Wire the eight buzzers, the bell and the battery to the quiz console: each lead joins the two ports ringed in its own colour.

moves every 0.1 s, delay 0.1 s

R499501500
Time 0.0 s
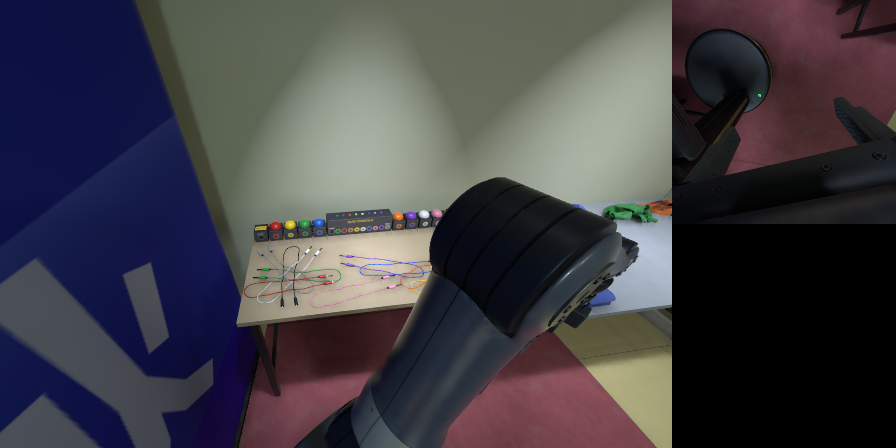C537 R603628318499600500580501560110e535536282 E464536

B501498498
B504491493
B508483487
B512474481
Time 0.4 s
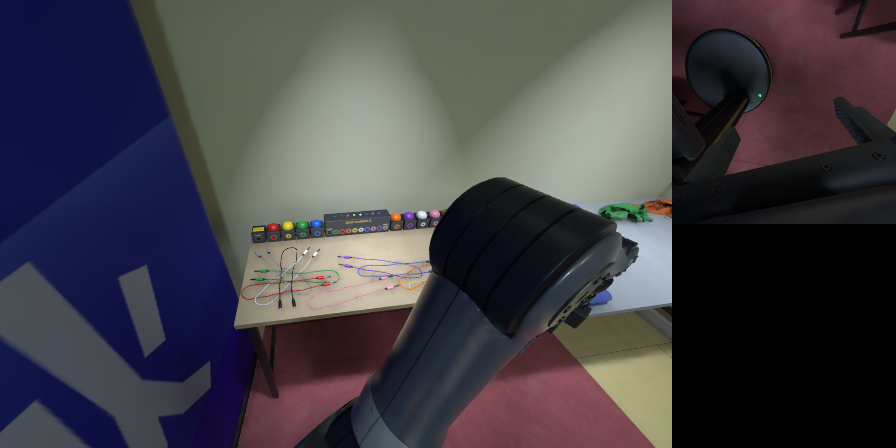C537 R603627318500600500580500560110e534536282 E464536

B516465474
B520458469
B522453464
R500501501 B524447460
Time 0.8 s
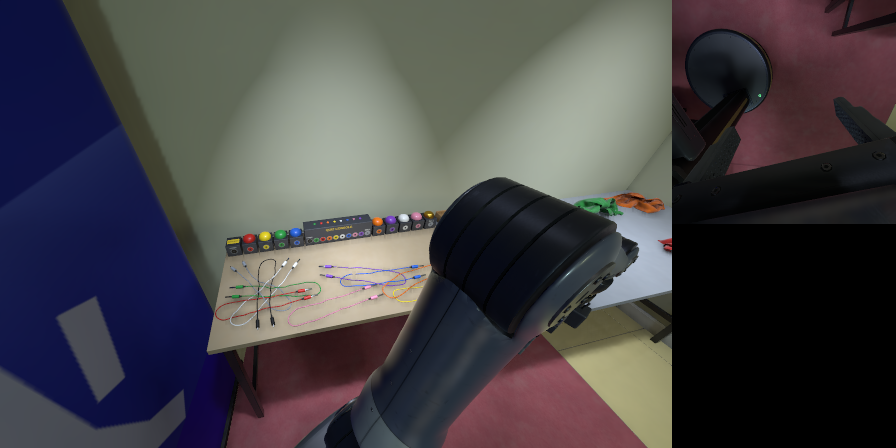C537 R603627318499600500580501560110e533536280 E464536

B525442456
B526439455
B527437453
B528437453
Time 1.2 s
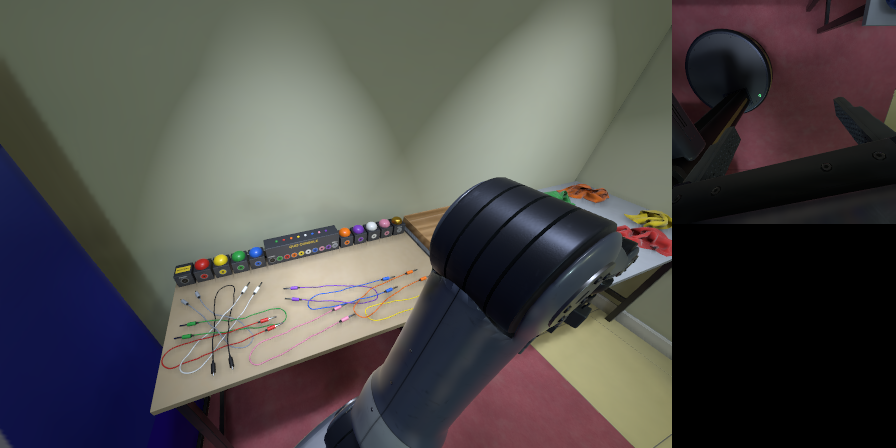C537 R603627318499600500580501560110e533536279 E464536

B527439454
B527440454
B526443457
B523448461
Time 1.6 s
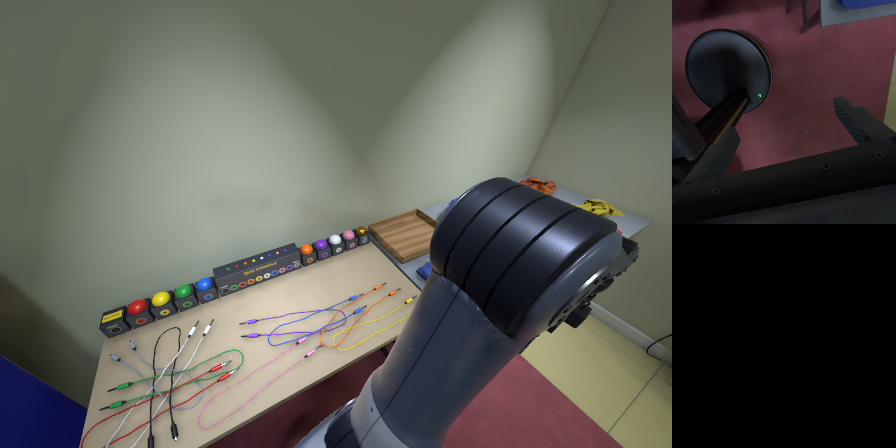C537 R603628318499600500580501560110e533536279 E464536

B521453464
B518459469
B515468476
B512475481
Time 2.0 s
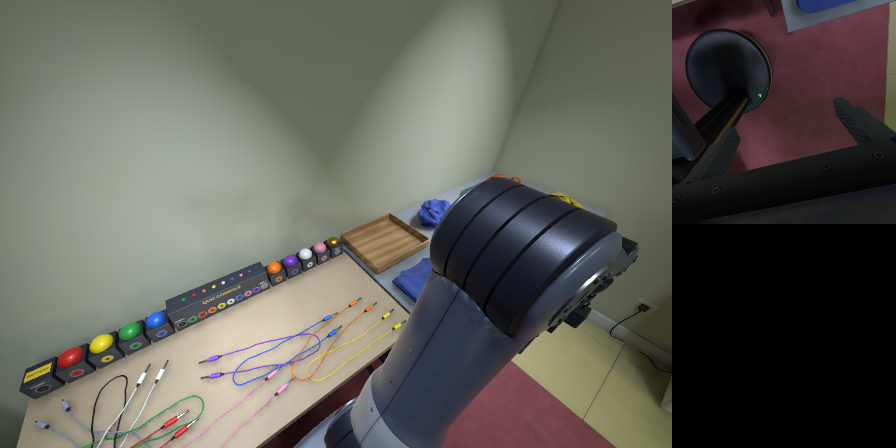C537 R603628318499600500580501560110e535536282 E464536

B508484488
B503493495
hold
hold
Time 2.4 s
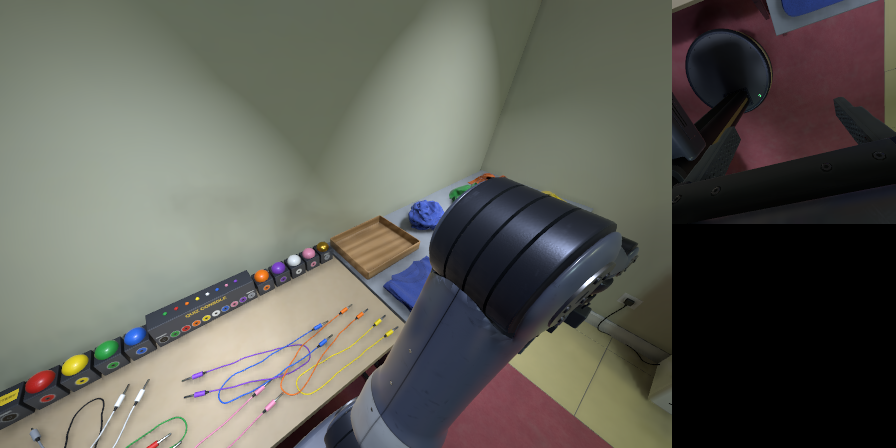C537 R603627318499600500580501560110e535536282 E464536

hold
hold
R499502500
R499508500e499507499
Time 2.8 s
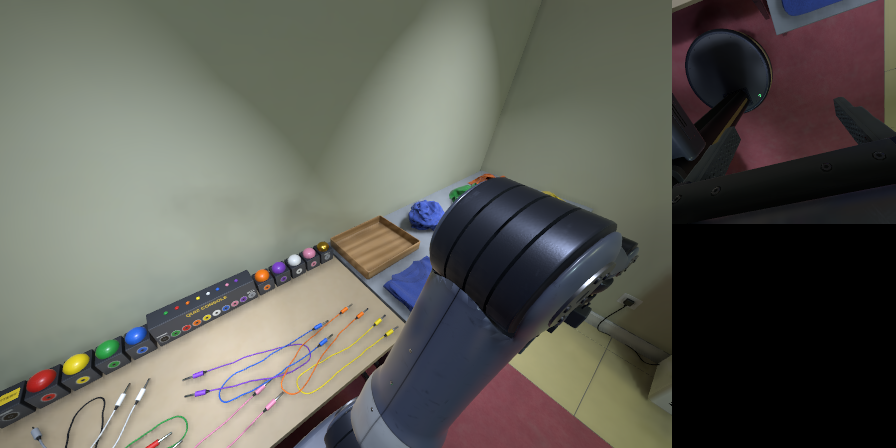C537 R603628318499600500580501560110e535536282 E464536

R499517500e499516499
R499524500e500521500
R500525500e500521500
R500524500e500521500
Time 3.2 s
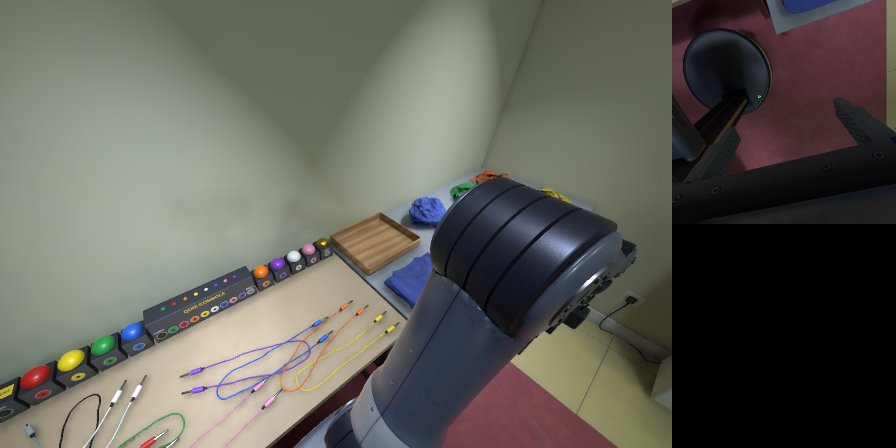C537 R603629318499600500580501560110e535536282 E464536

R500518500e498520499
R499510500e497514498
hold
hold
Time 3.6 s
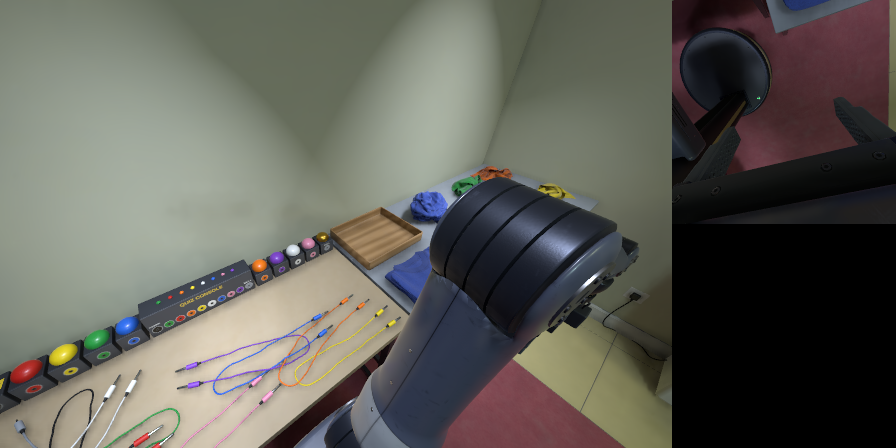C537 R603627318499600500580501560110e535536282 E464536

hold
hold
hold
E512507
E538524
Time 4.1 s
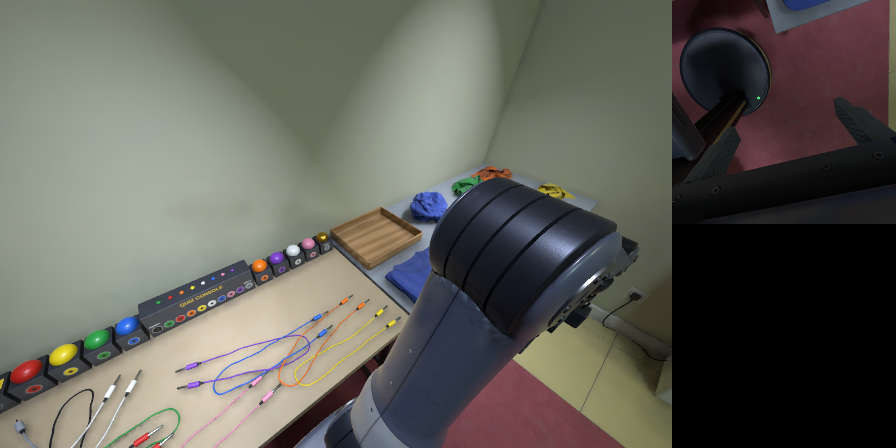C537 R604627317499600500580501559110e535536282 E464537

E572545
E602563
E618573
E615572
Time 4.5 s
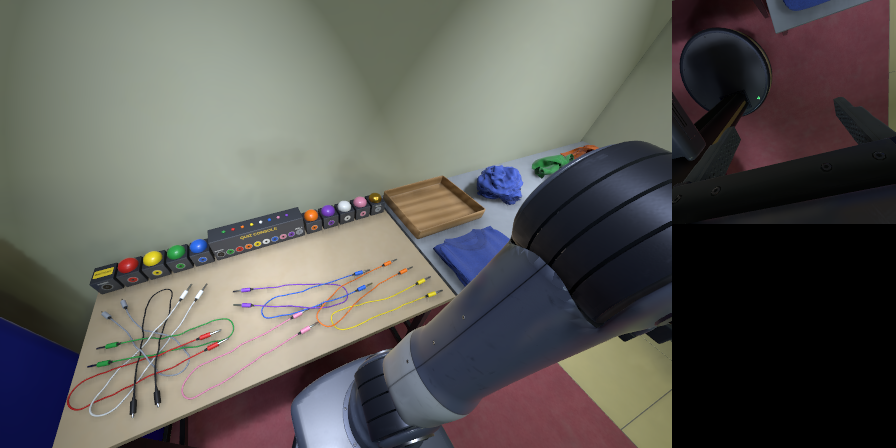C548 R627623284499600500594501533110e551531271 E482547

E595559
E561538
hold
hold
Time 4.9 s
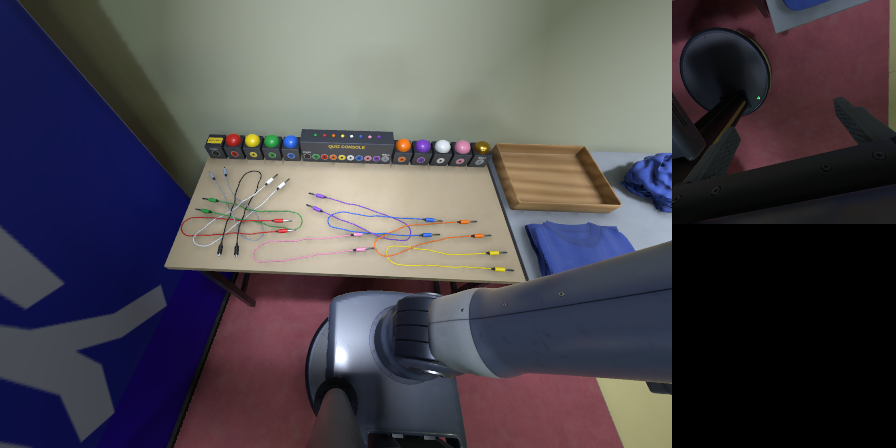C562 R640617236499600500600501495110e564525252 E504561

hold
hold
hold
hold
R498504513501497500497
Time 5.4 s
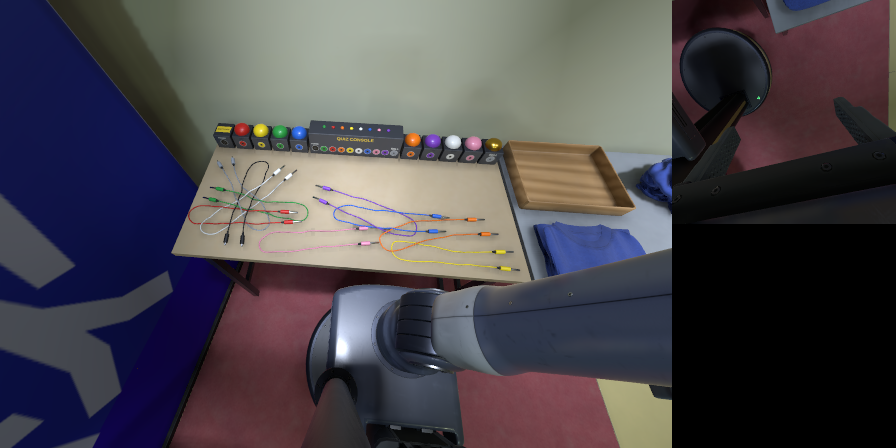C562 R640617233499600500600501493110e565525251 E505562

R495507529501495500490
R492509546502492500500
R490512558503489500494
R489514564503487500500
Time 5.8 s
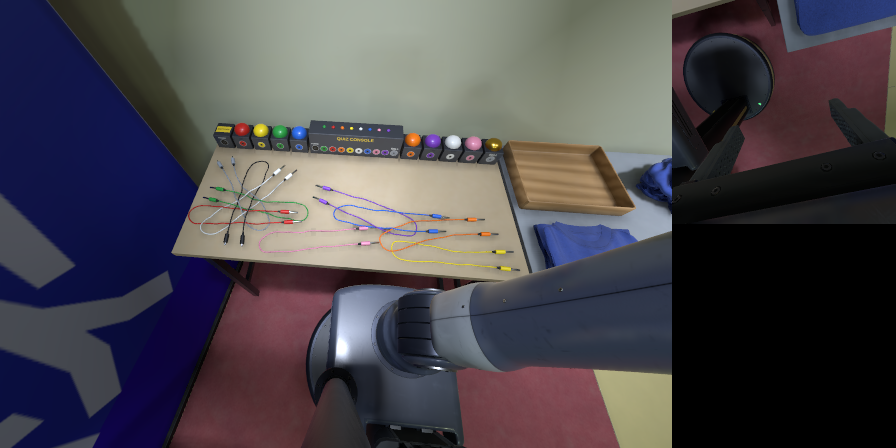C562 R637620248499600502600501502096e563524254 E505562

R488513565503487500493
R488513565504488500500
R488514566504488501493
R488514566504487501500
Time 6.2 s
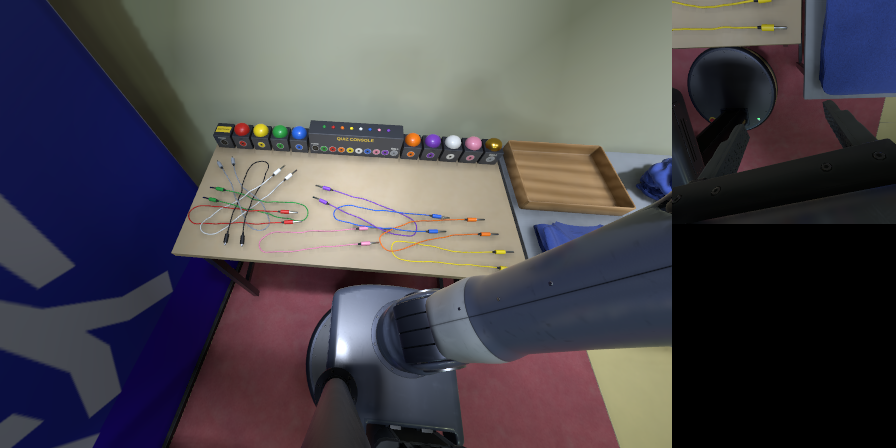C562 R632625275498600506598501521083e562524259 E505562

R487514565504487501494
R484514563504487501500
R481515562504487501494
R476516561504487502500
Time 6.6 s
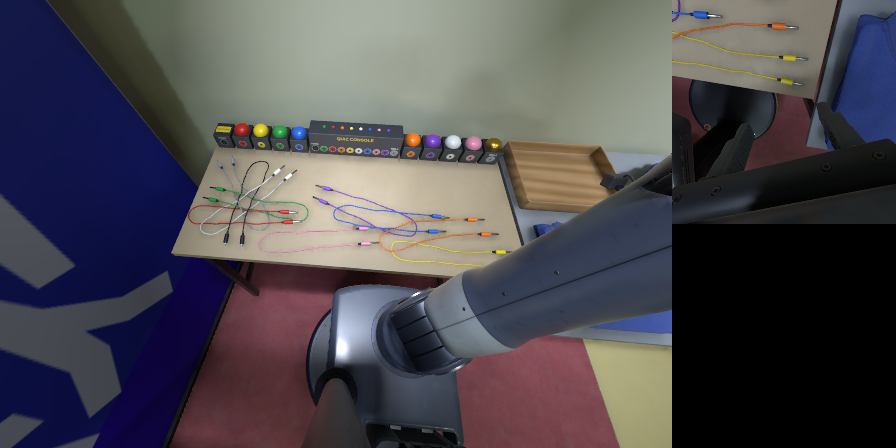C562 R626631303495599510592501540070e565526267 E505562

R471516558504487502494
R466516555504487502500
R462517551504488502494
R458518548503488502500
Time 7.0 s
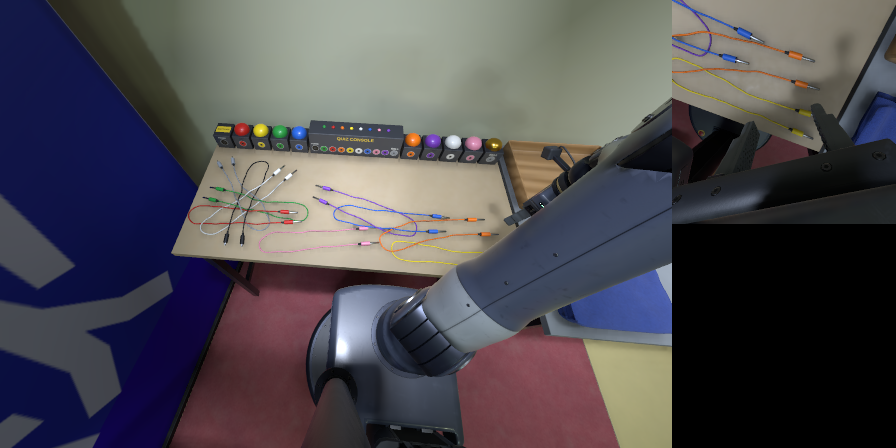C562 R613637327490599513582501557058e567528276 E505562

R453518544503488502495
R449518540503488502500
R448517535503489502496
R444518531503489503500
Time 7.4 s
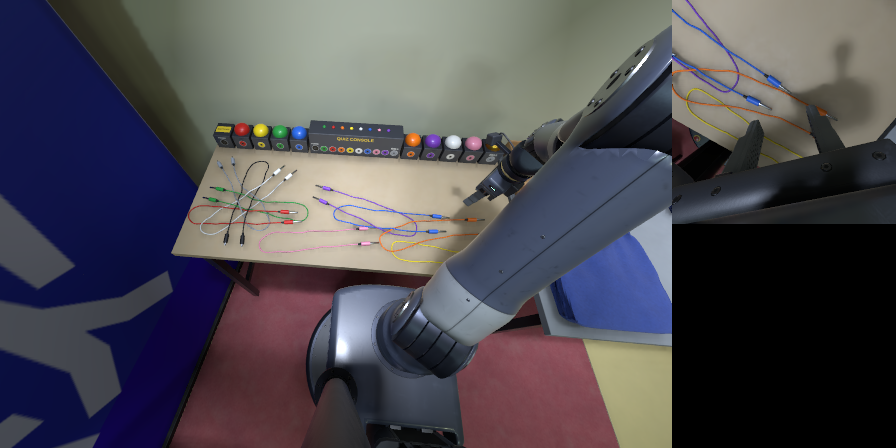C562 R592645345485598514571501570048e565530286 E505562

R442518527502489503496
R441517524502490503500
R441517521502491502497
R441517518502491502500
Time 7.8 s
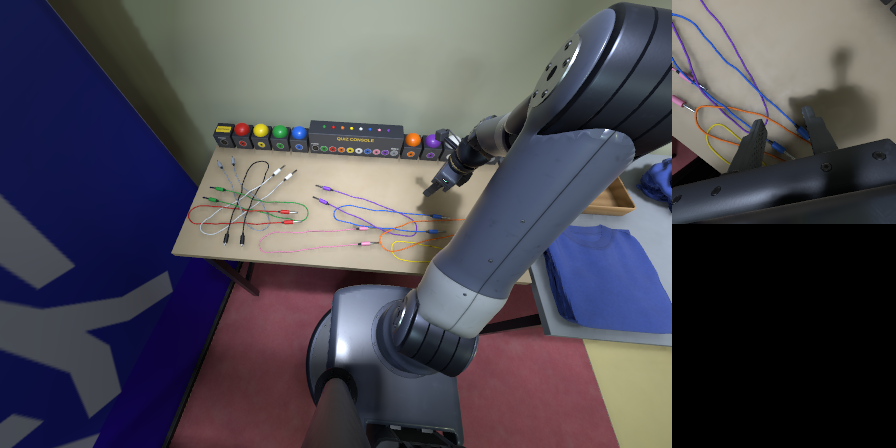C562 R567652357480597514559501580040e559533295 E505562

R439517516502491503496
R439516515502492503500
R440516514502492502497
R440516514501492502500
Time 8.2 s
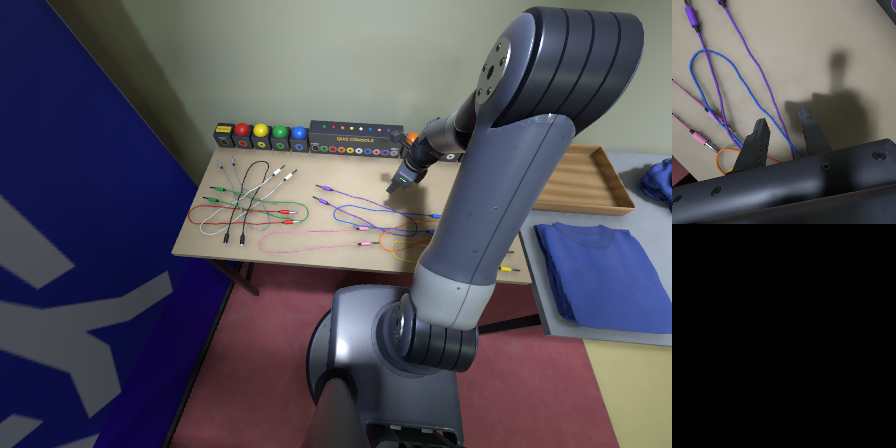C562 R541659363475596513549501587033e550536304 E505562

R440516514501492503497
R440516515501491503500
R441516514501491503497
R443515513501492503500
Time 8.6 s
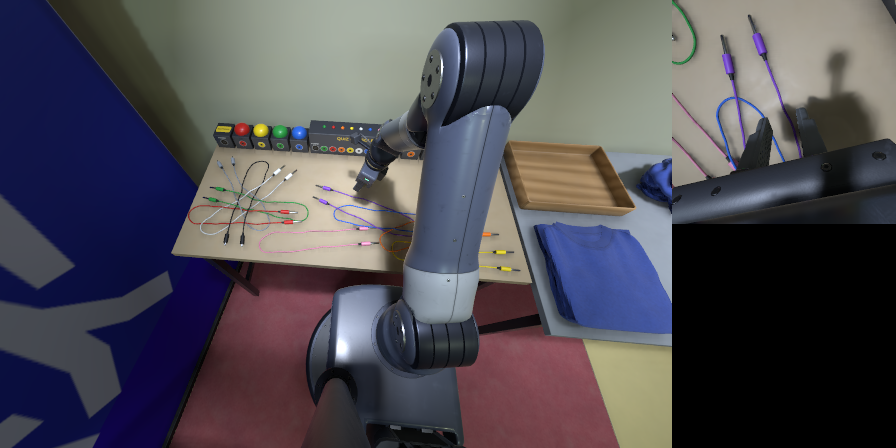C562 R516665370471595510537501593027e538541312 E505562

R448513512501493502500
R461510510501495502500
R474508506501496502500
R488504503
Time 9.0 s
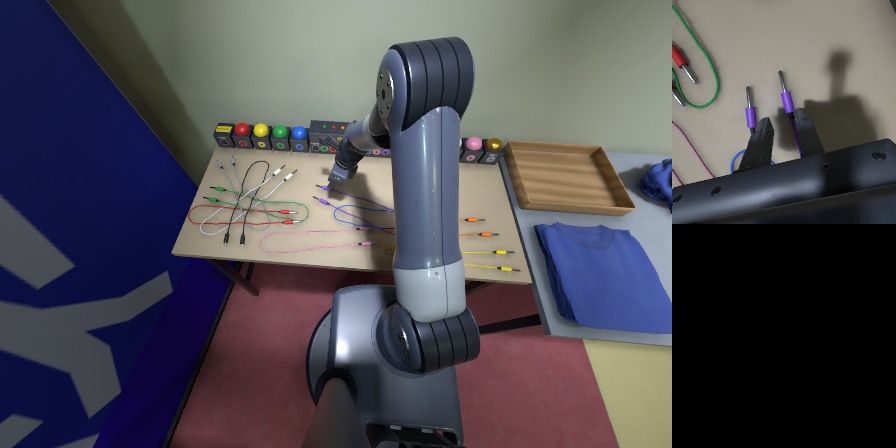C562 R495671374468594508527501596027e526549319 E505562

hold
hold
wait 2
R501500499
R502500499
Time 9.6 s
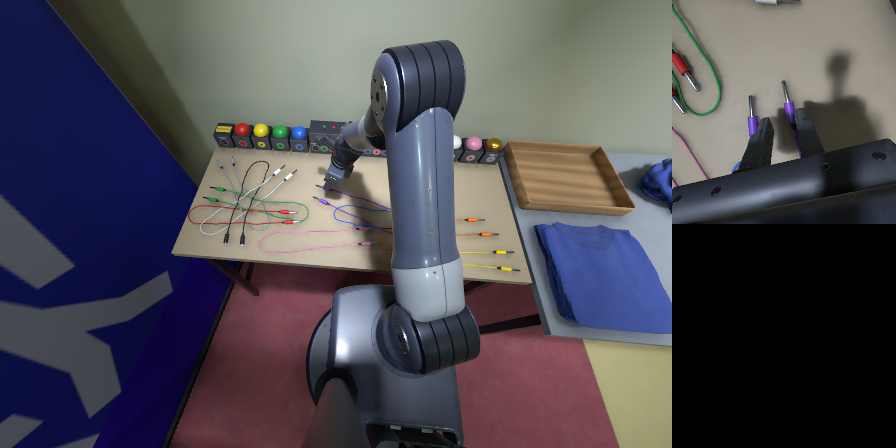C562 R494671375467594508527501596027e525550320 E505562

hold
hold
hold
R498502488500506500500
R495504477500511500500
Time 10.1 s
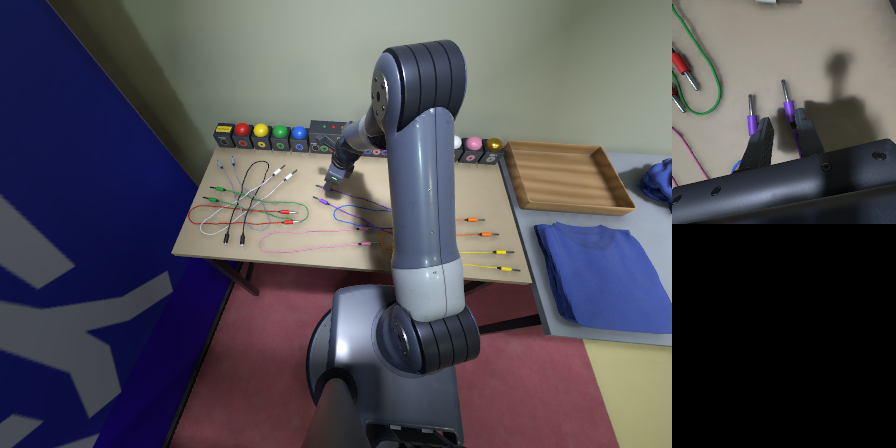C562 R494671375467594508527501596027e526550320 E505562

R493509470500514501500
R494516472500514501500
R497520482500509500500
R500521493
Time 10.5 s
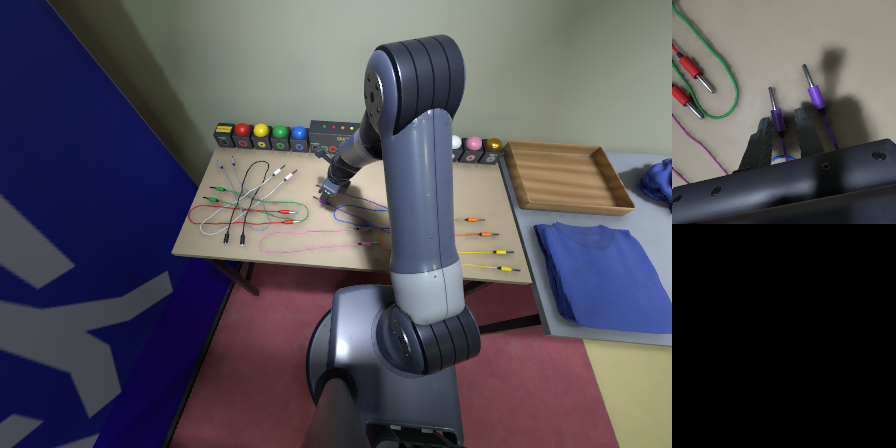C562 R491675364469594515545501589027e522547316 E505562

R501516499
R500510500
R500504499
hold
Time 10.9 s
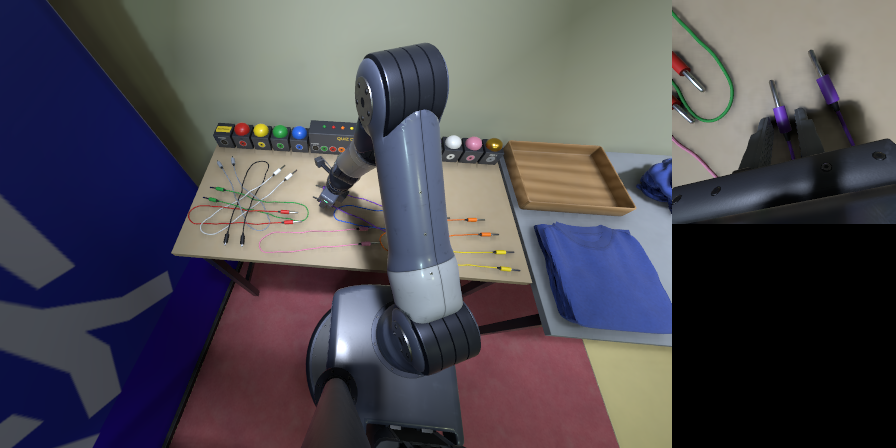C562 R491681363470594516547501588027e520550319 E505562

R500503499500500500473
hold
R500503498
hold
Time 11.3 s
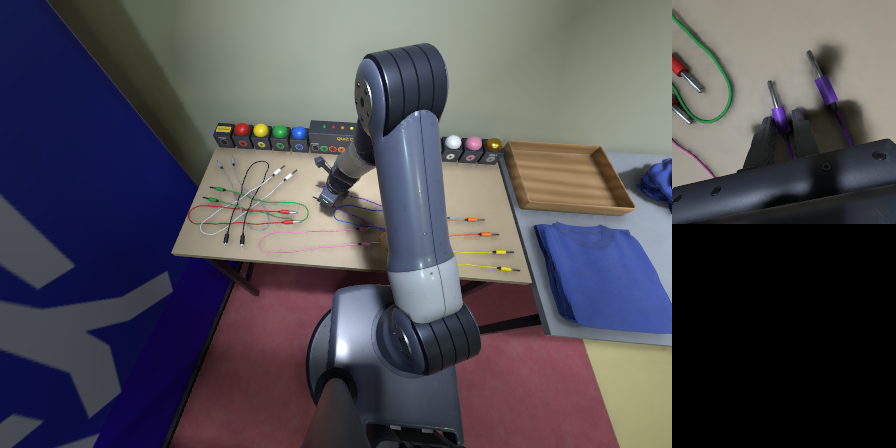C562 R491681363470594516548500588017e520550319 E505562

hold
hold
hold
hold
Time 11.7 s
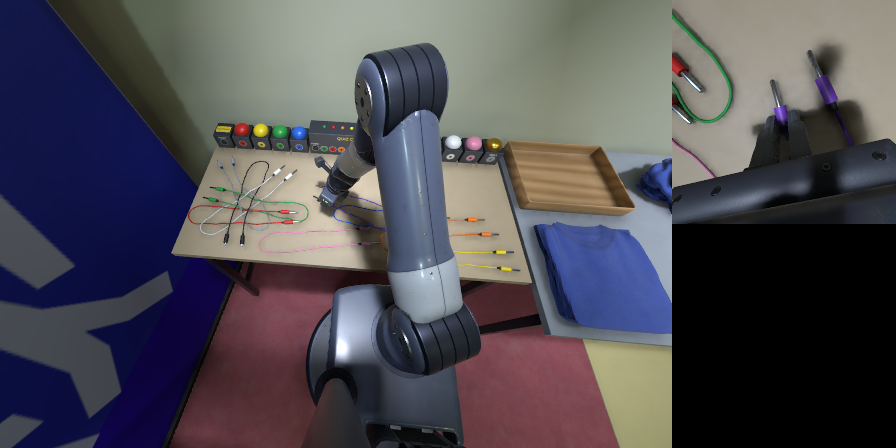C562 R491681363470594516548500588012e520550319 E505562

hold
R501495498
R503487499499502501500
R511475504500506501500
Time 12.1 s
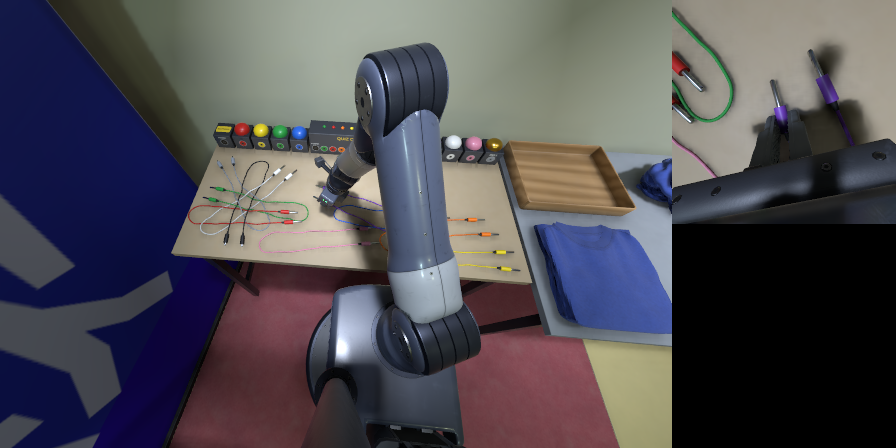C562 R491680363470594516547500588012e521550318 E505562

R521468509500511500500
R534476514500519500500
R545488519500526500500
R551496522500529500500
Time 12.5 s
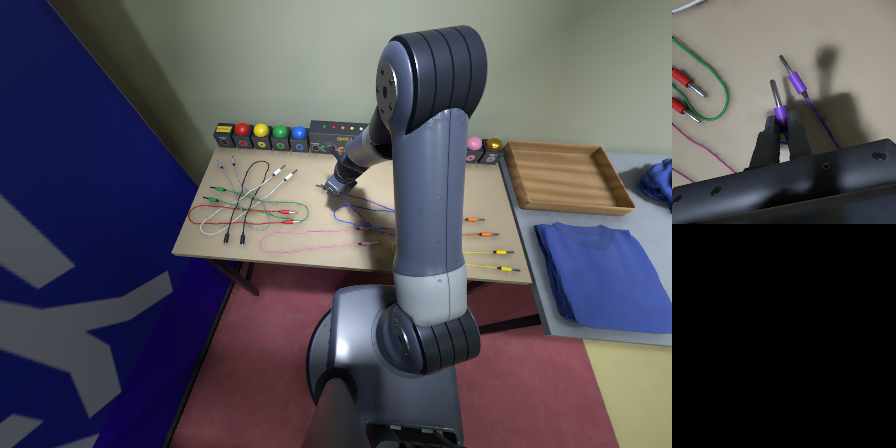C562 R500669367472594521562501578012e527543312 E505562

R553499523500531499500
R553500523500531499500
R553500524500531500500
R554501526500532500500
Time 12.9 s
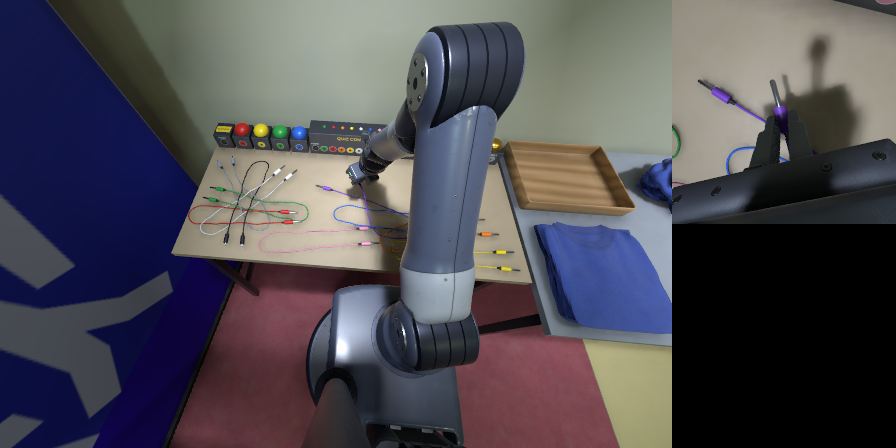C562 R522668376484594530590501544012e535542313 E505562

R550504527500531499500
R538511529500525499500
R523518529500517500500
R510517522500509500500
